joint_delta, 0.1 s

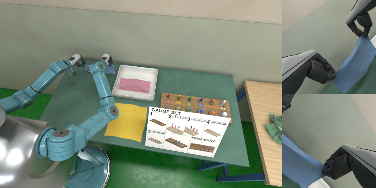R joints 52 19 -34 82 3 -61 30, 698 -208 1007, 42 -13 -90, 91 4 42, 0, tips 16 32 124, 21 46 124, 5 46 125. L joints 53 -1 -40 75 -1 -58 37, 669 -8 999, 40 -13 -91, -90 15 -42, 0, tips 15 -36 125, 22 -50 125, 5 -49 124. Torso joints 339. Base. Camera -23 -577 1834, 51 10 -86, 17 -99 -2

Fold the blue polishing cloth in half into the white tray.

R503500501503503495498500t501510498i499493498m500498498 L502500501503502496498500t501489496i499507497m500500500 B500500500
